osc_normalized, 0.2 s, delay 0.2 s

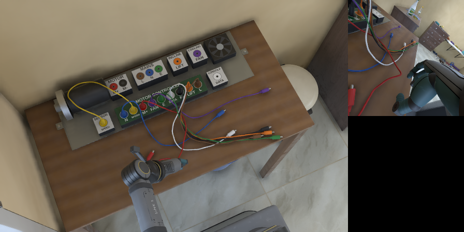R 410 145 48, 14 -3 -99, -18 -98 0, 26, tips 13 13 91, 13 66 91, 5 36 62. Base. Camera 90 265 1424, 32 -13 -94, -41 -91 -1

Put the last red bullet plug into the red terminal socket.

[-0.005, 0.000, 0.017, 0.000, 0.000, 0.000, 0.35, 0.000, 0.000, 0.000, 0.000, 0.000, 0.000, 0.000, 0.000, 0.000, 0.000, 0.000, 0.000]
